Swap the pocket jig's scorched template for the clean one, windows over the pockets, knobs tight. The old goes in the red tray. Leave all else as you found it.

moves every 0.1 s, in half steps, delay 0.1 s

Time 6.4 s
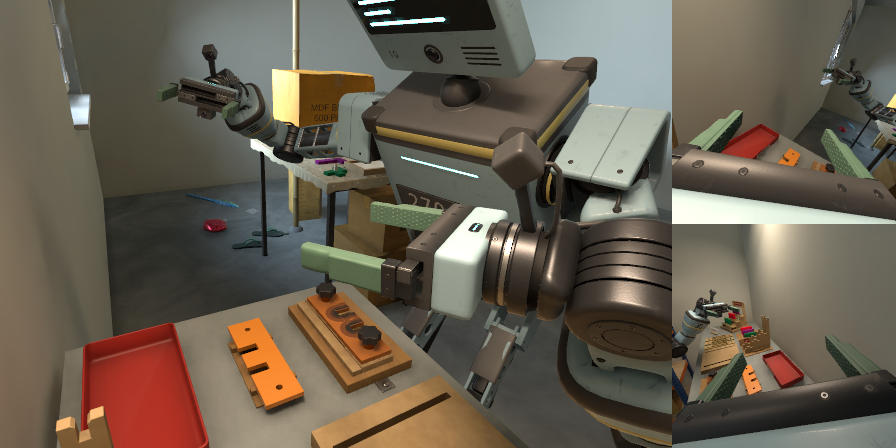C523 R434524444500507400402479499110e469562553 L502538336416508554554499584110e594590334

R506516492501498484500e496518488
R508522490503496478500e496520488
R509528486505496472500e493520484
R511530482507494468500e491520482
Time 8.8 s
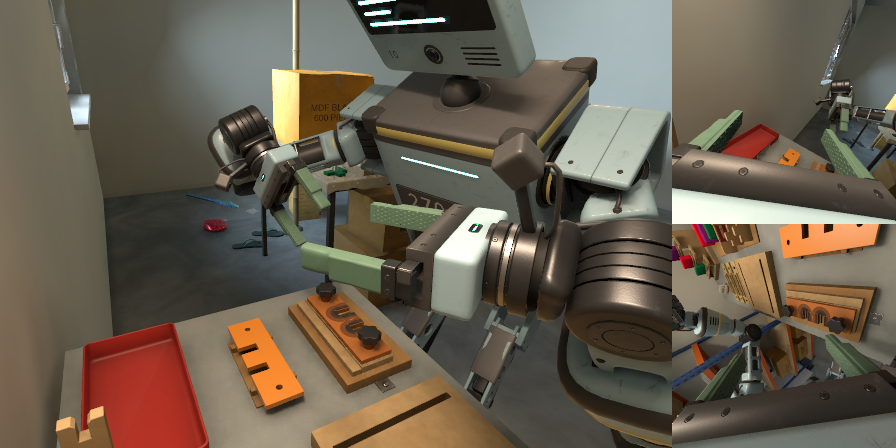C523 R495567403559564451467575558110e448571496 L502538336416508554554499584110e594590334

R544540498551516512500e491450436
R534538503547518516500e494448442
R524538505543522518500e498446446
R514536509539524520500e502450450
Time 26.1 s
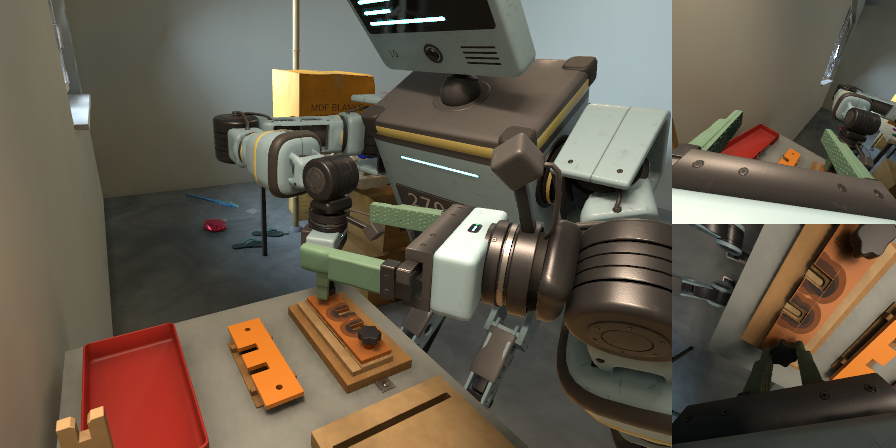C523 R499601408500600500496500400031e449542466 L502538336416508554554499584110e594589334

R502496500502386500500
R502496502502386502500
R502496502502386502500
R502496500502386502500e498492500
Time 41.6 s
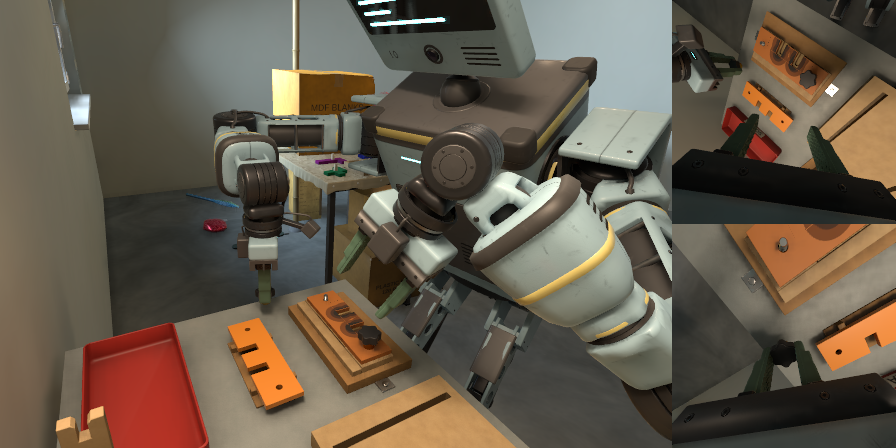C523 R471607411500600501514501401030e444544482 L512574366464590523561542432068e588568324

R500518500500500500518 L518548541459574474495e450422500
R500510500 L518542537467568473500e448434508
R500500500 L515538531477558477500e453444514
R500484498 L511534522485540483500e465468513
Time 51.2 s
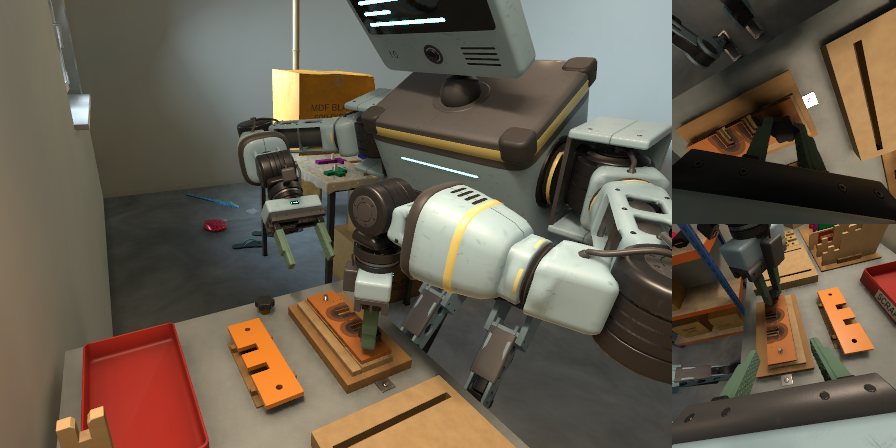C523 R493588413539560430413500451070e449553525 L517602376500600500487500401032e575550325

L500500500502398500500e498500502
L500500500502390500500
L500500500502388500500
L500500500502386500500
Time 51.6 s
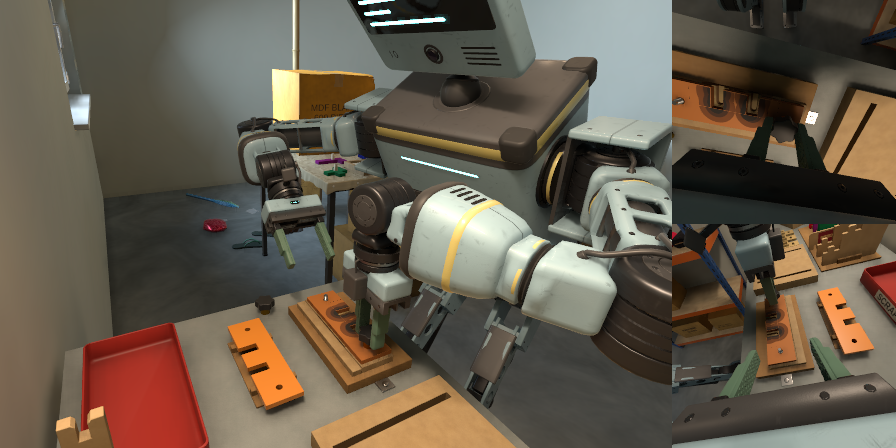C523 R493588413539560430413500451070e449553525 L517602376500600499565499424032e575551326

L500498500502386502500
L500498500502386502500e502502500
L500498500502386502500
L500498500502386502500
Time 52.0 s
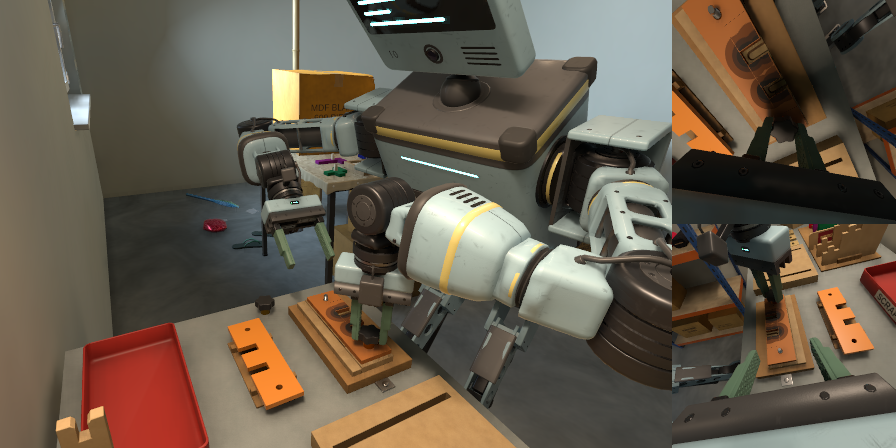C523 R493588413539560430413500451070e449553525 L517602376501600499600499497032e575552326

L500498500502386502500
L500498500502386502500
L500498500500388500500
L500498500500388500500e496502502
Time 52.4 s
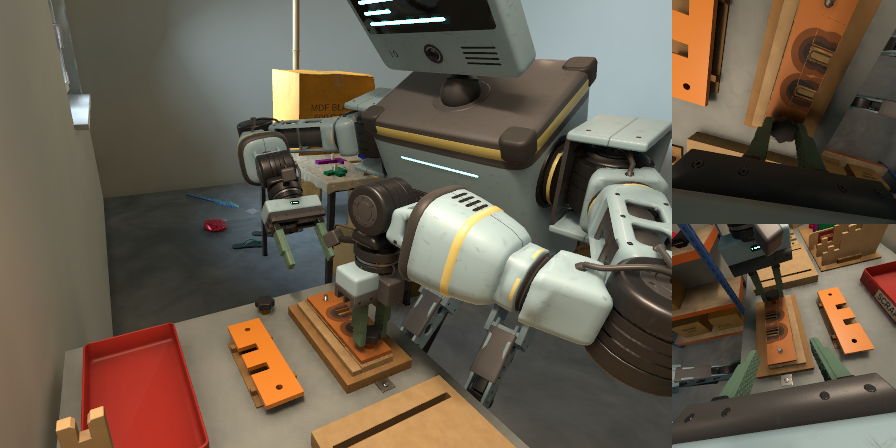C523 R493588413539560430413500451070e449553525 L517602376500600500569500572031e575555326

L500498500502386500500
L500498500502386500500
L500498500502388500500
L500498500502386500500
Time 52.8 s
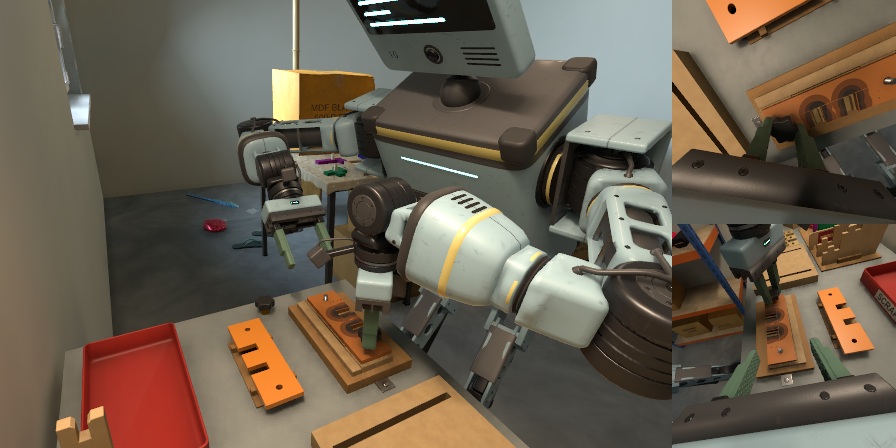C523 R493588413539560430413500451070e449553525 L517602376501600499504501600031e575556326

L500498500502386502500e502504500
L500496500502386502500
L500496500502386502500
L500496500502388502500
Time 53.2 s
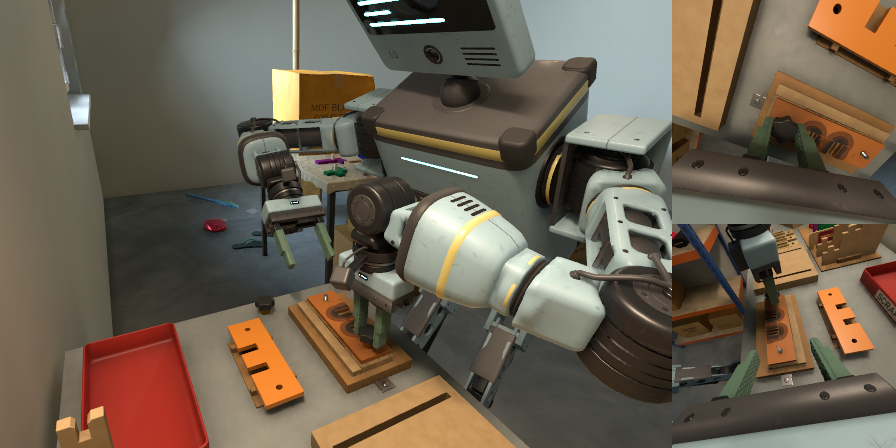C523 R493588413539560430413500451070e449553525 L517602377501600499428501570031e574557327

L500496500502386502500
L500496500502386502500
L500496498500396502500e502504500
L500496498500432502500
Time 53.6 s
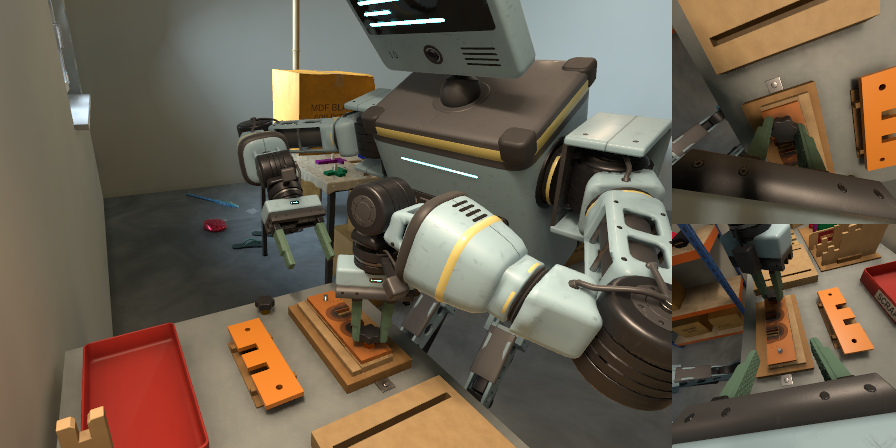C523 R493588413539560430413500451070e449553525 L517602377501600500400501495031e575560327

hold
hold
hold
L500496498500502500511
L500496498500508500500
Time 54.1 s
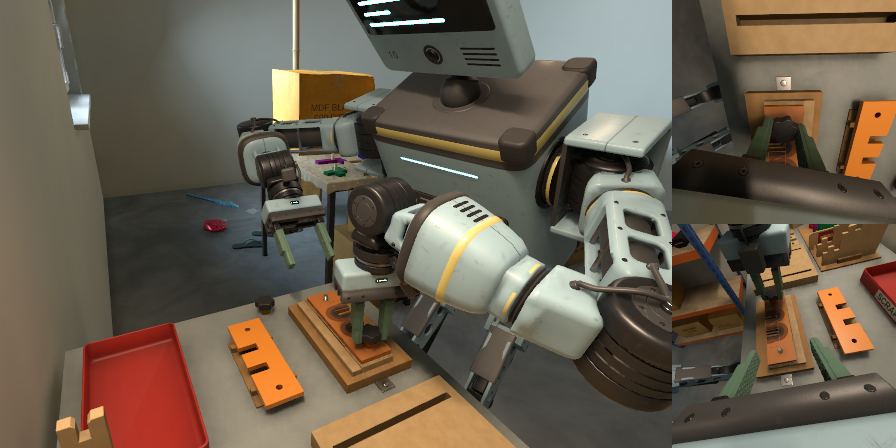C523 R493588413539560430413500451070e449553525 L517602377500600501403501474031e575560327

L500496498498536502500
L500502500498568500500
L500502502498592500500
L500500502500608500500
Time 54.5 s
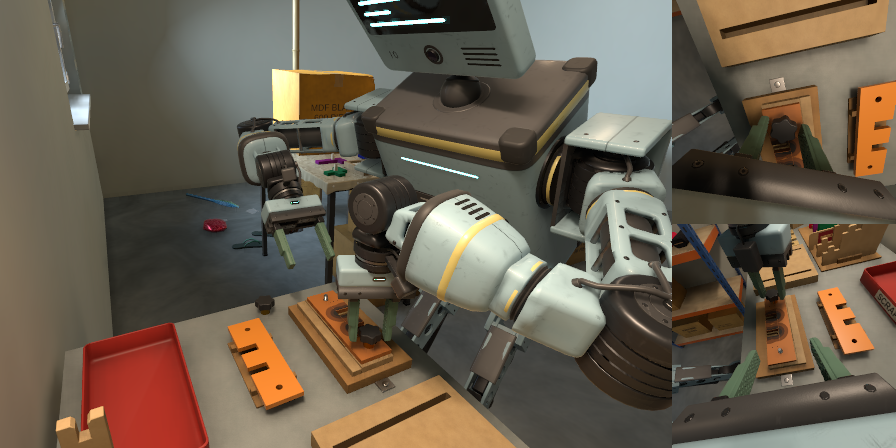C523 R493588413539560430413500451070e449553525 L517601376500600500400500500042e575560327

L500500500500612500500
L500502500498612500500e502484496
L500502500498612500500
L500500500500614500500
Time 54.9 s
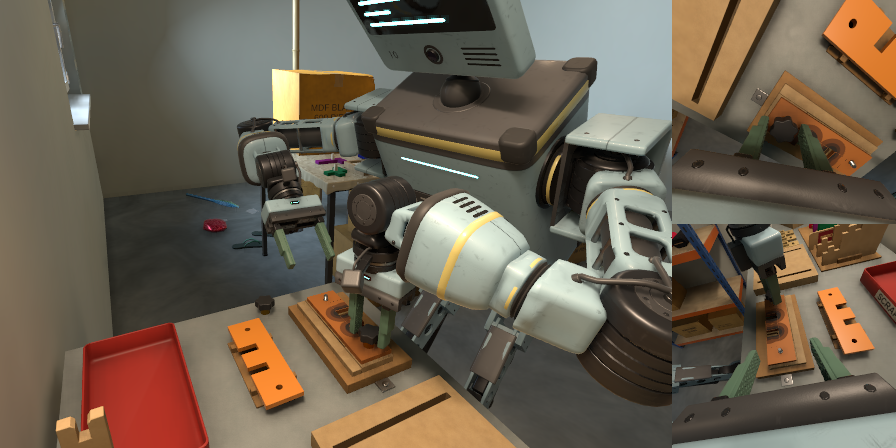C523 R493588413539560430413500451070e449553525 L517601376500600500438500579042e575556327

L500500500500614500500
L500500500500614500500
L500500500498614500500
L500500500498612500500
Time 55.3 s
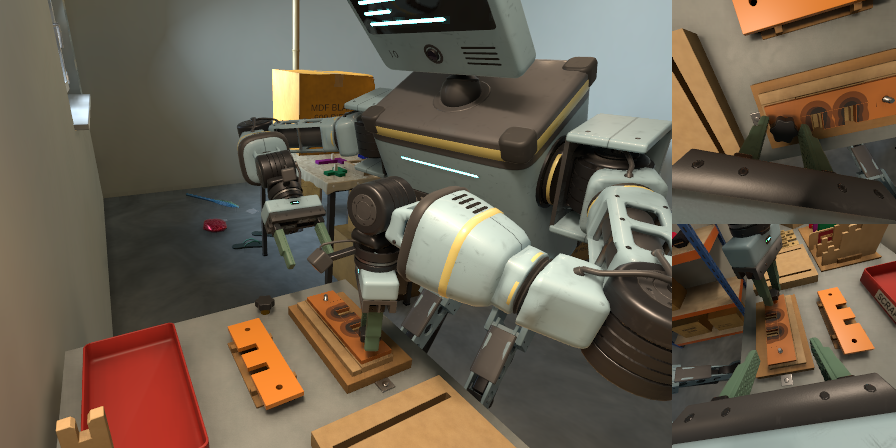C523 R493588413539560430413500451070e449553525 L517601376500600500507500600042e575556326

L500500500500612500500
L500500500500614500500e500484498
L500500500500614500500
L500500500500612500500
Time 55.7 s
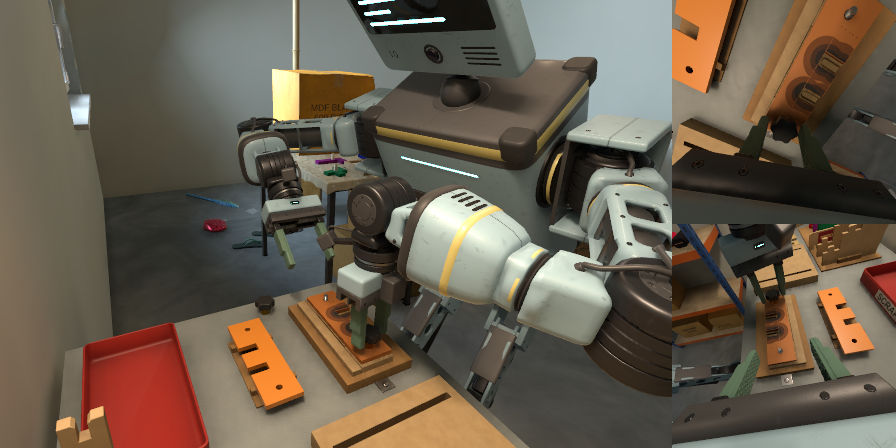C523 R493588413539560430413500451070e449553525 L517601376500600500585500553042e575553326

L500502500498612500500
L500500500498612500500
L500500500500614500500
L500500500500612500500
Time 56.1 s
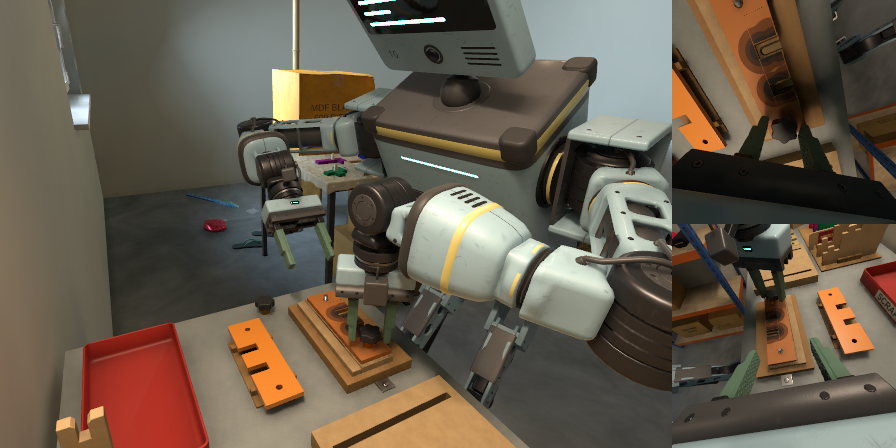C523 R493588413539560430413500451070e449553525 L517601376500600500596500473042e575552326

L500500500500612500500e502488498
L500500500498614500500
L500500500498614500500
L500502500500614500500
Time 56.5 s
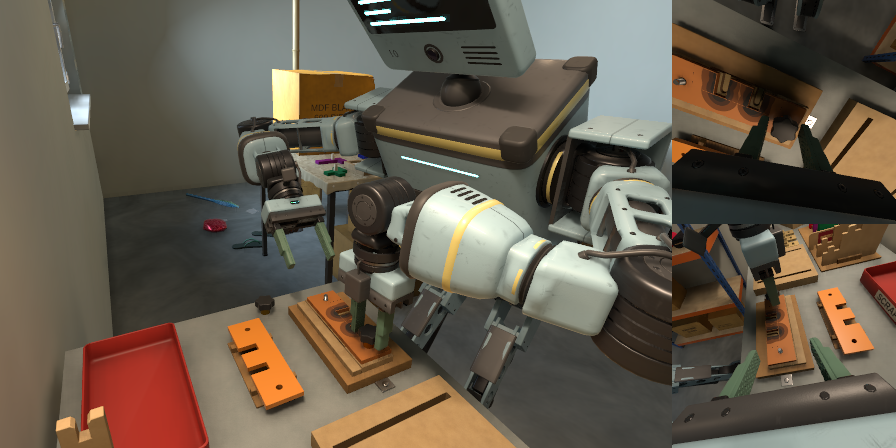C523 R493588413539560430413500451070e449553525 L517602376500600500545500411042e575550326

L500500500500612500500
L500500500498604500478
L500500500498568500500
L500500500500524500500
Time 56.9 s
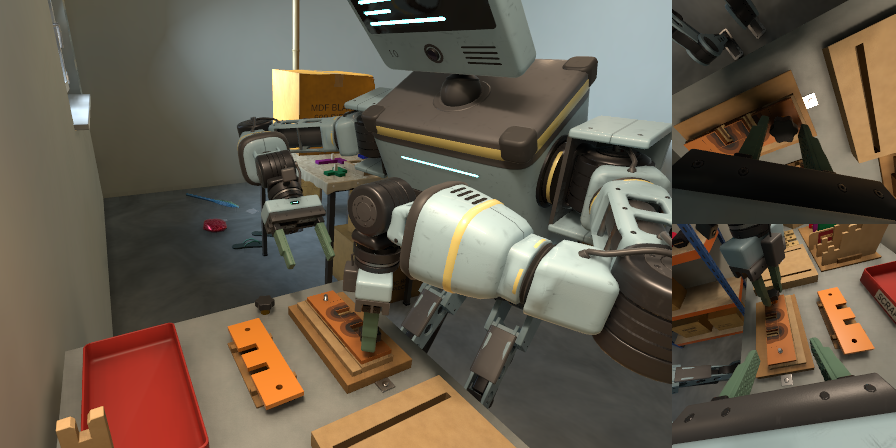C523 R493588413539560430413500451070e449553525 L517602376500600500470500405034e575550326

L500500500500470500500
L500500500500428500500e498496500
L500498500502402500500
L500498500502390500500
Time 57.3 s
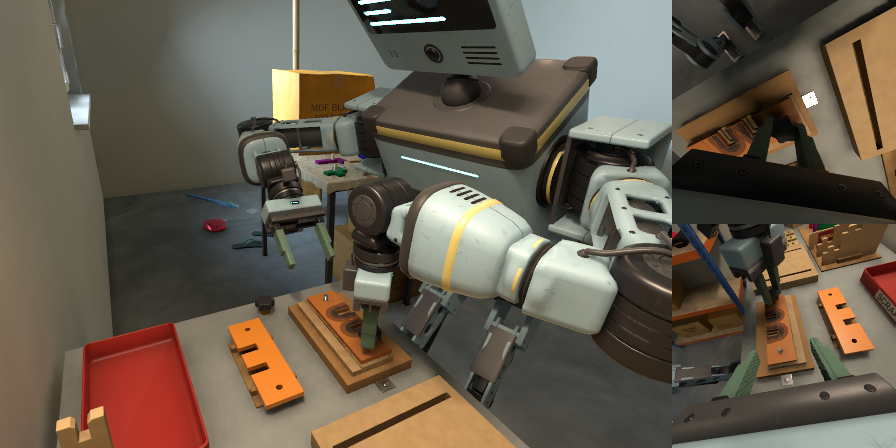C523 R493588413539560430413500451070e449553525 L517602376500600500499500400030e575550325

L500498500502388500500
L500498500502388502500
L500498500502388502500
L500498500502386502500
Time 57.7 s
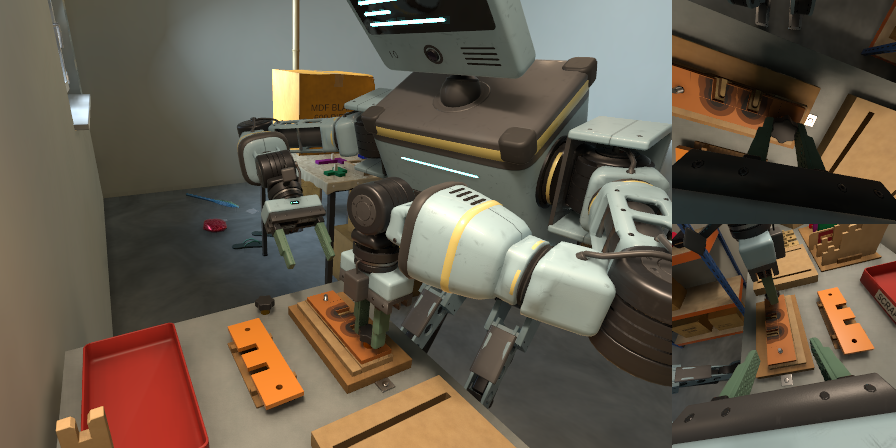C523 R493588413539560430413500451070e449553525 L517602376500600499565499424030e575551326

L500498500502386502500e502502500
L500498500502388502500
L500498500502386502500
L500498500500386502500
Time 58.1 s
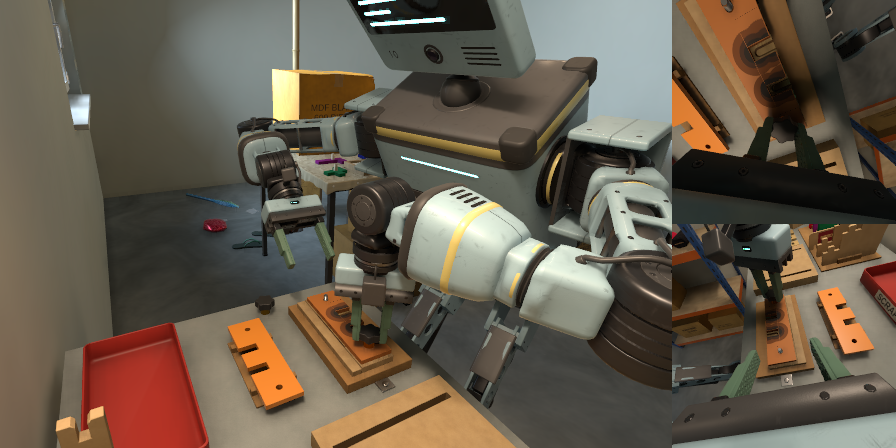C523 R493588413539560430413500451070e449553525 L517602376501600500600499497030e575552326

L500498500500386500500
L500498500500386500500e500502500
L498498500500386502500
L498496500502388500500
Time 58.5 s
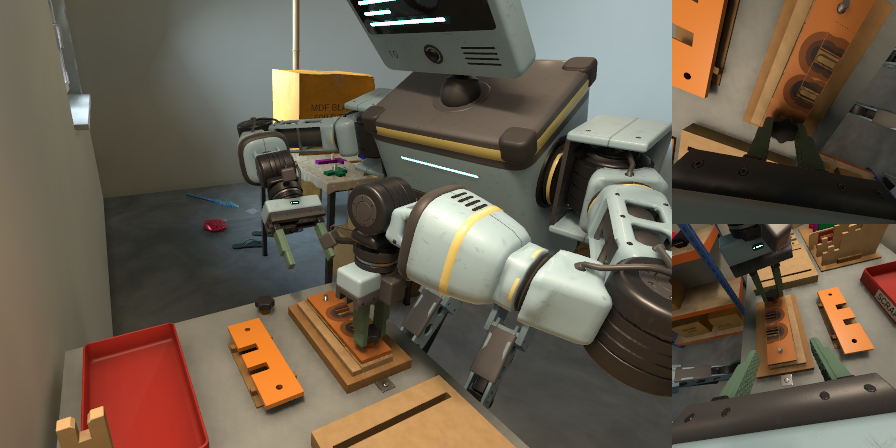C523 R493588413539560430413500451070e449553525 L517602376500600500561500579030e575554326

L498496500502386500500
L498496500502386502500
L498496500502388502500
L498496500502386502500e502502500
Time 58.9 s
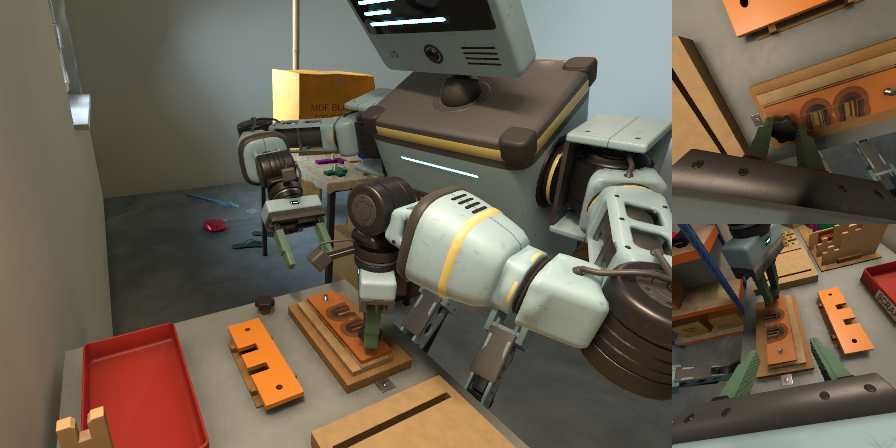C523 R493588413539560430413500451070e449553525 L517601377501600500483501598030e575557327

L498496500502386502500
L498496500502386502500
L498496500502388502500
L498496498502386502500
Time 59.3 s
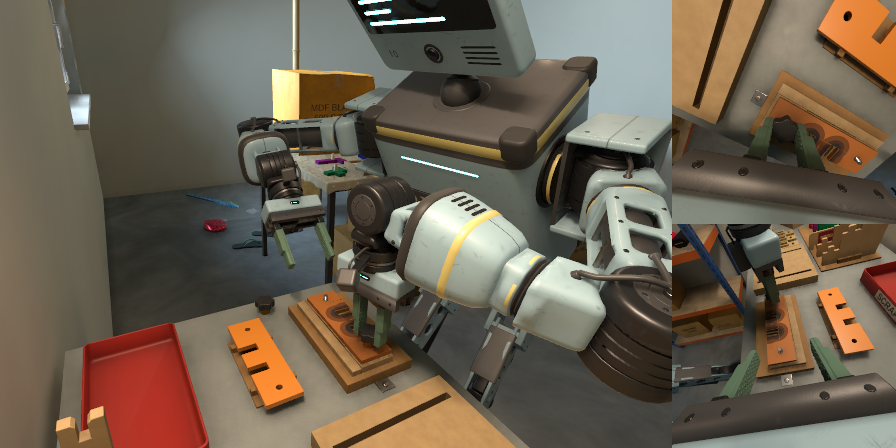C523 R493588413539560430413500451070e449553525 L517601377501600500422501562030e575558327

L500496498500386502500
L500496498500394502500e502504500
L500496498500434502500
L500496498500474502500
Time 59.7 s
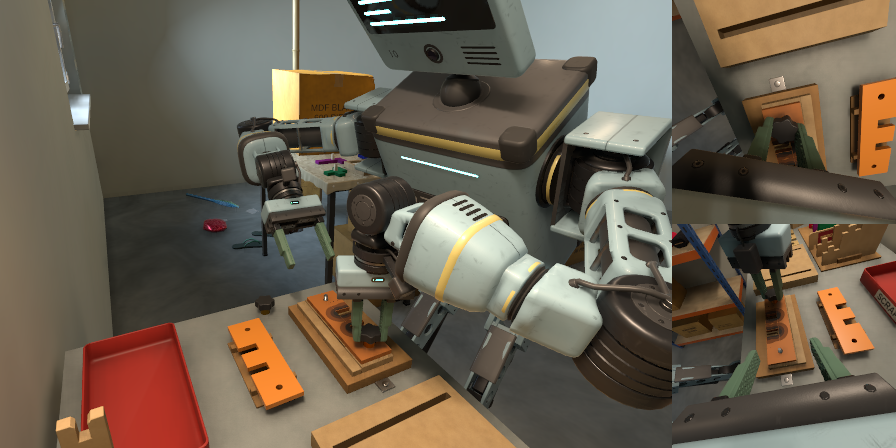C523 R493588413539560430413500451070e449553525 L517601377501600500401501486030e575560327

hold
hold
L500496498500502500512
L500496498500508500500
